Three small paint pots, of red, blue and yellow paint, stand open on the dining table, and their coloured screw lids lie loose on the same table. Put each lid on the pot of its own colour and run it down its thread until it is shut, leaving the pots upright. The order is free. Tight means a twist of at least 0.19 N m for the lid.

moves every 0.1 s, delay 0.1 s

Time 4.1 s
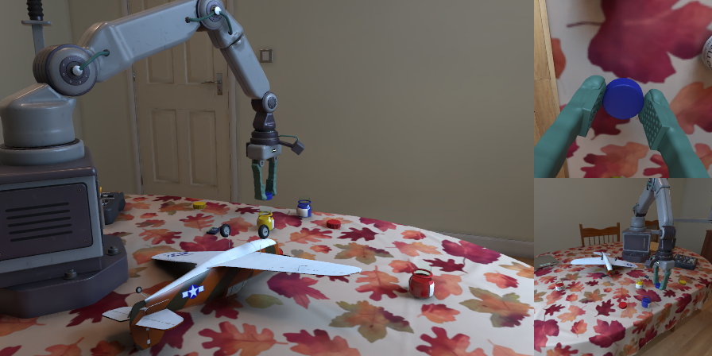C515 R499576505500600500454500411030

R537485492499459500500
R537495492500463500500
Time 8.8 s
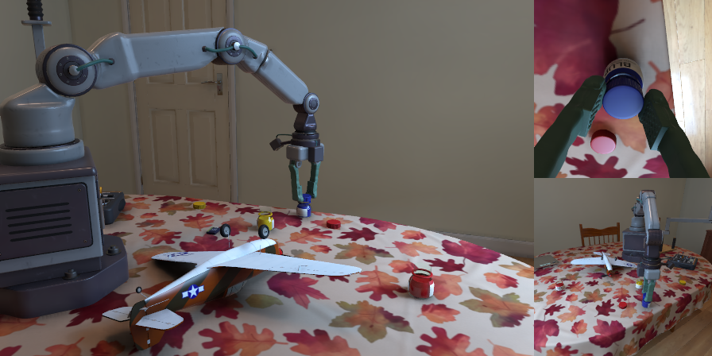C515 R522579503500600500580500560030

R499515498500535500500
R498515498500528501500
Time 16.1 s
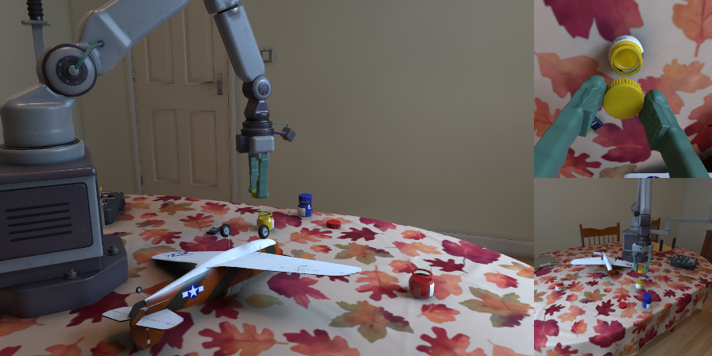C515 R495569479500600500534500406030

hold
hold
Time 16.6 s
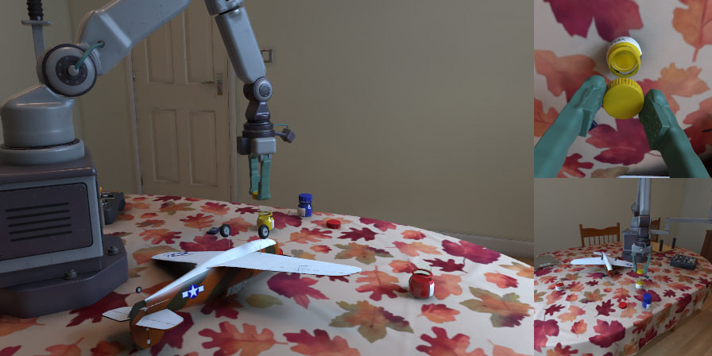C515 R496570479500600500536500407030

R507511504
R505512503
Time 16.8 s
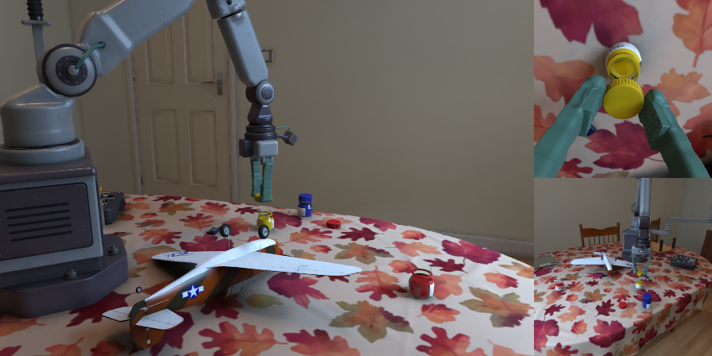C515 R497572480500600500536500407030

R503510502
R501507501
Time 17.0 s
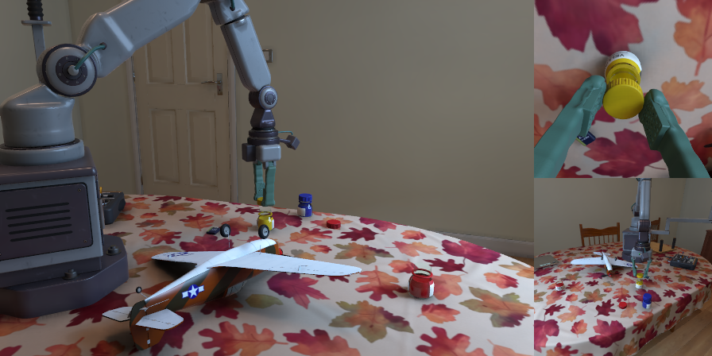C515 R498575481500600500536500407030

R500505500
R500505500
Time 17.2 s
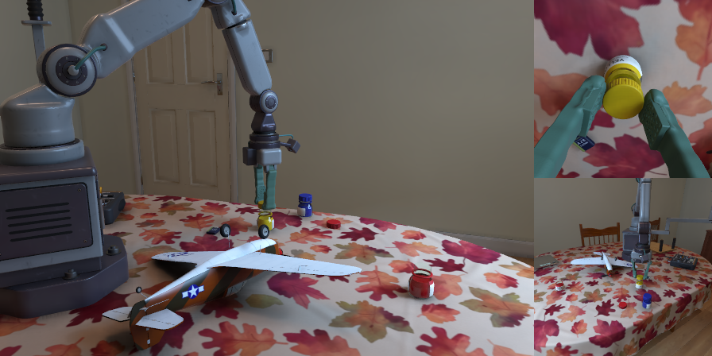C515 R498576481500600500536500407030

hold
hold
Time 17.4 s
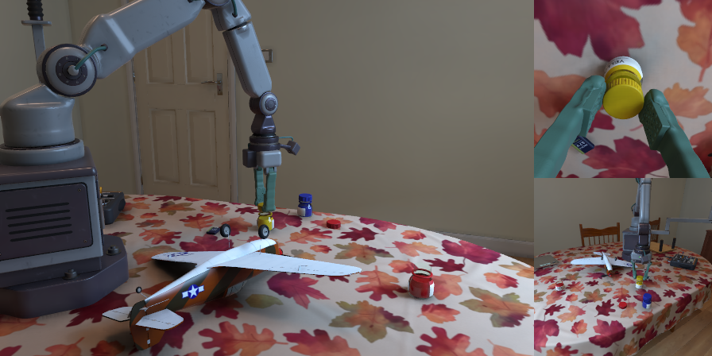C515 R498577481500600500536500407030

R500500500
hold
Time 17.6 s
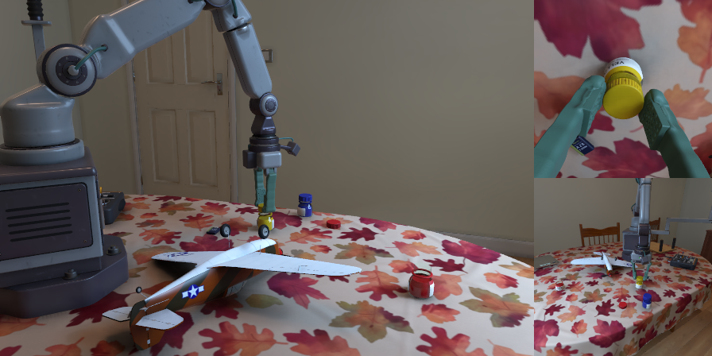C515 R498578481500600500536500407030

R500501500500502500500
R500503500500510500500
R499505500500520500500
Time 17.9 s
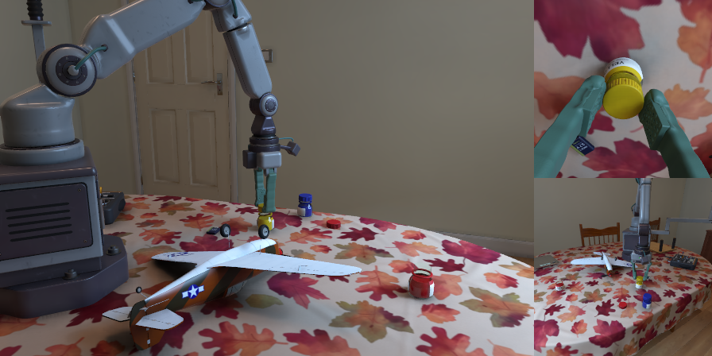C515 R498578481500600500535500406030

R499505500500535500500
R499506500500547500500
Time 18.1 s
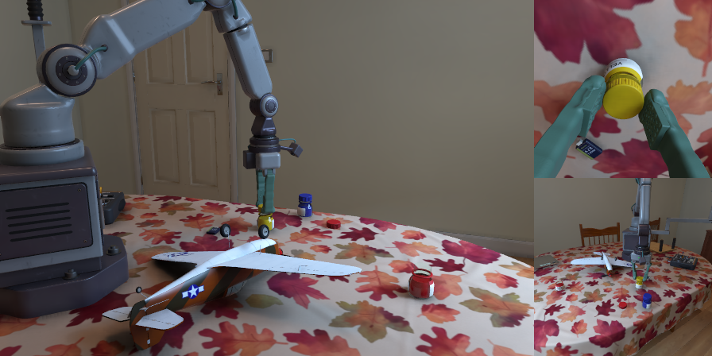C515 R499578481500600500522500402030

R499506500500552500500
R499506500500553500500
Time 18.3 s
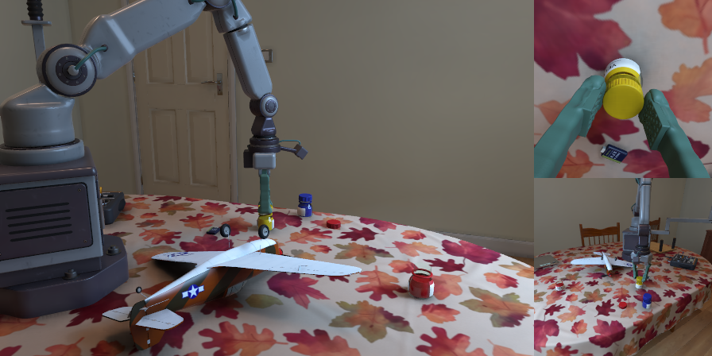C515 R499578481500600500488500401030

R499506500500555500500
R499506500500556500500
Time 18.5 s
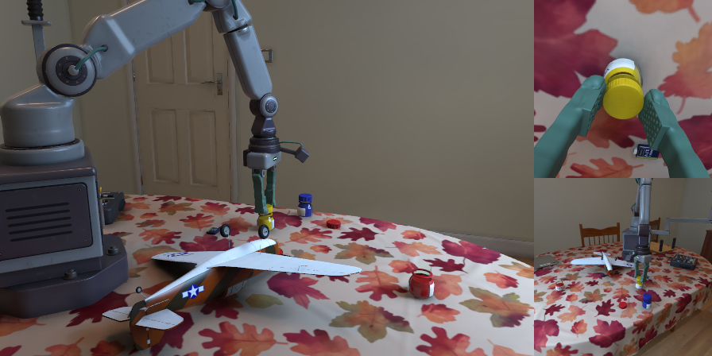C515 R499578481500600500450500413030

R499506500500556500500
R499506500501556500500
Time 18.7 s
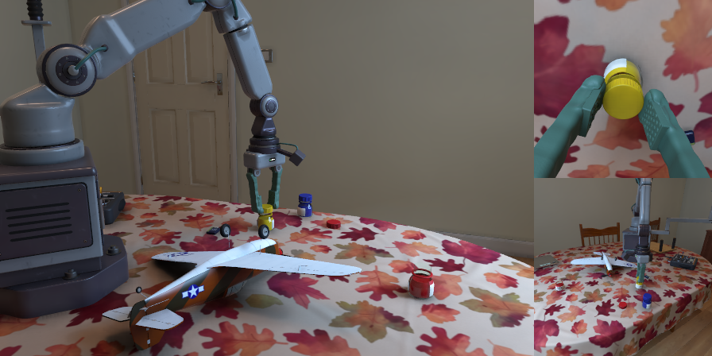C515 R499578481500600500420500441030

R499506500501556500500
R499506500500557500500
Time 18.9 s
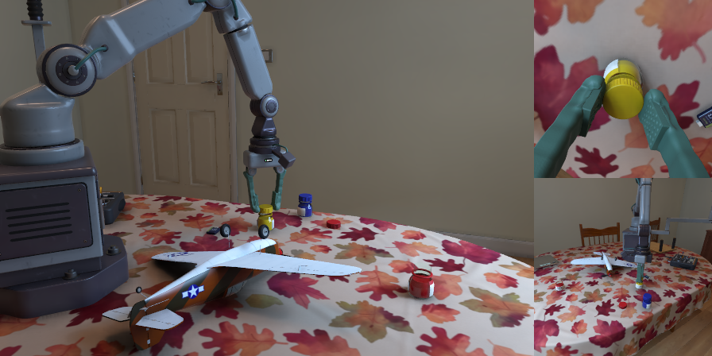C515 R499578481500600500402500478030

R499506500500556500500
R499506500500556500500
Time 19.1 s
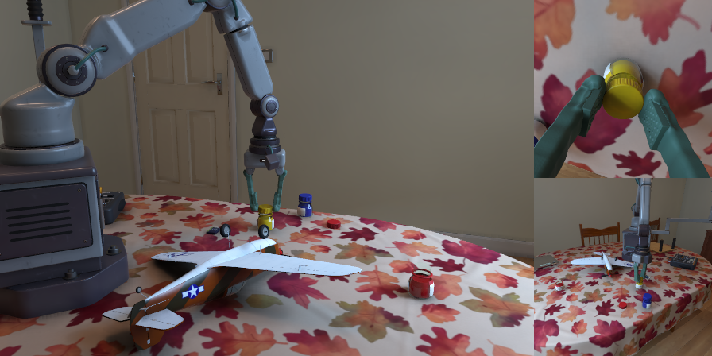C515 R499578481500600500402500520030

R499507500500557500500
R499507500501556500500
